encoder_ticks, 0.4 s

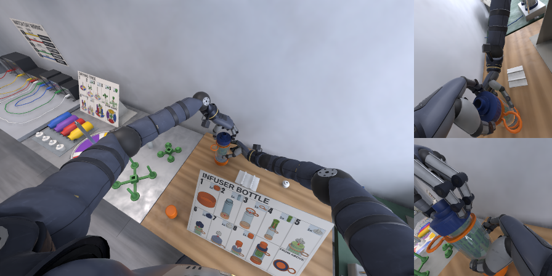R joints 61 10 -124 36 -128 -38 -69, 625 23 93, -15 91 -39, 99 16 0, 62, tips 16 7 124, 24 84 125, 7 84 125, -10 43 56, -22 42 51. L joints 63 18 -66 60 87 -63 -49, 621 33 197, -1 1 -100, -19 98 1, 62, tips 15 -8 124, 24 -85 125, 6 -85 125, -10 -42 56, -22 -42 51. Torso joints 843. Base. Camera 126 16 752, 65 13 -75, 20 -98 0
2741,2162,633,2459,588,1618,1267,62,16,7,124,24,84,125,7,84,125,-10,43,56,-22,42,51,2765,2250,1298,2730,3042,1326,1492,62,15,-8,124,24,-85,125,6,-85,125,-10,-42,56,-22,-42,51,843,0,0,2048

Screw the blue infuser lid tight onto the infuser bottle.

2741,2162,633,2460,587,1618,1267,47,19,51,114,23,62,121,5,63,120,-11,43,55,-21,41,51,2845,2093,1295,2386,3166,1104,1007,47,15,-26,123,23,-75,125,6,-77,124,-10,-43,55,-21,-41,52,843,0,0,2048
